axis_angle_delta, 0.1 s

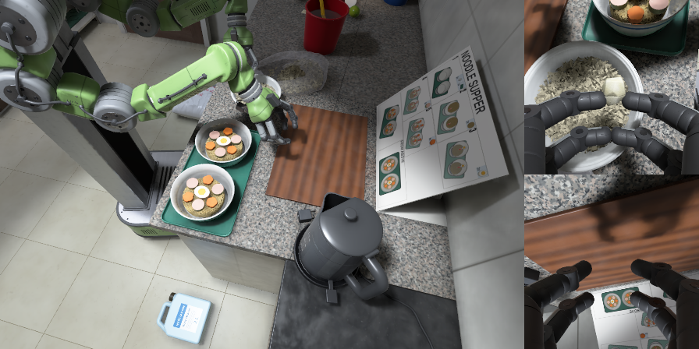R 572 -213 909, 59 -19 -78, 43 90 11, 37, tips 18 -26 146, 18 27 146, -18 27 146, -18 -27 146. L 447 23 907, 4 -56 -82, -99 8 -11, 12, tips 19 16 131, 18 -12 131, -18 -7 130, -18 7 130. Base. Camera 481 -696 1488, 3 51 -86, 100 -4 1

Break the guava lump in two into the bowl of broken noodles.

right position: -1.3 4.7 0.5; rotation: 0.52 -0.85 0.00 9.1; gripper: 3.7; thumb: 0.0 0.0 0.0; index: 0.0 0.0 0.0; middle: 0.0 0.0 0.0; ring: 0.0 0.0 0.0
left position: 1.5 -0.5 0.0; rotation: -0.32 -0.34 -0.88 9.6; gripper: 0.0; thumb: 0.0 -0.2 -0.1; index: 0.0 0.5 -0.3; middle: 0.0 -0.1 -0.1; ring: 0.0 0.1 -0.1
